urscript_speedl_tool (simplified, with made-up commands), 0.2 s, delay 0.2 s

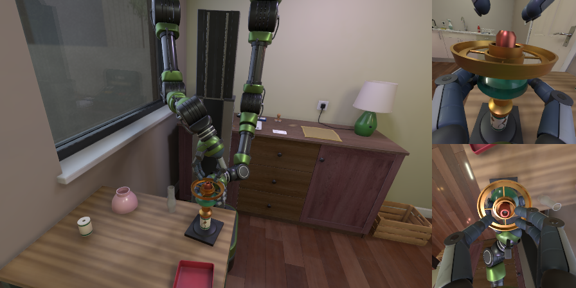R -1 406 629, -1 100 0, -94 -1 35, 37, tips 0 -28 145, 12 26 146, -12 26 147. L -5 500 632, -33 0 -94, -94 0 33, 67, tips 0 43 145, 12 -38 147, -12 -44 147. Base. Camera 1420, 2 41 91, 100 -6 0

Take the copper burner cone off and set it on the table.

right: speedl(in_tool([0.000, 0.000, 0.052, 0.00, 0.00, 0.00]), a=5)
right: rq_move(198)
right: set_thumb([0.000, 0.000, 0.000])
right: set_index([0.000, 0.000, 0.000])
right: set_middle([0.000, 0.000, 0.000])
left: speedl(in_tool([0.000, 0.000, 0.000, 0.00, 0.00, 0.00]), a=5)
left: rq_move(150)
left: set_thumb([0.000, 0.000, 0.000])
left: set_index([0.000, 0.000, 0.000])
left: set_middle([0.000, 0.000, 0.000])
set_base([0.000, 0.000, 0.00])
